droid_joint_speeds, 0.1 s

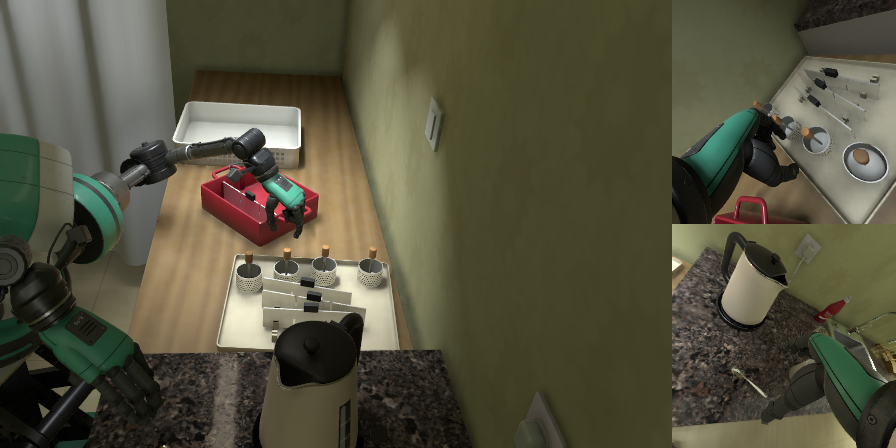R joints 136 59 -67 105 -91 106 -135, 500 -238 310, 0 0 -100, 100 0 0, 96, tips 15 -12 123, 21 106 124, 4 106 125, -13 107 122, -28 104 102. L joints -20 82 65 113 86 -79 11, 495 431 130, 0 0 -100, -100 9 0, 27, tips 15 -18 124, 15 -76 126, 6 -43 74, -10 -40 66, -21 -39 60. Torso joints 104. Base. Camera 880 -678 960, -19 80 -56, 96 28 8

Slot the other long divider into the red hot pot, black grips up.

[0.00, 0.00, 0.00, 0.00, 0.00, 0.00, 0.00, 0.00, 0.000, 0.000, 0.000, 0.000, 0.000, 0.000, 0.000, 0.000, 0.000, 0.000, 0.000, 0.000, 0.000, 0.000, 0.000, -0.12, 0.87, -0.28, -0.14, -0.17, 0.32, 1.09, 0.72, 0.000, 0.000, 0.000, 0.000, 0.000, 0.000, 0.000, 0.000, 0.000, 0.000, 0.000, 0.000, 0.000, 0.000, 0.000, 0.000, 0.000, 0.000, 0.00]
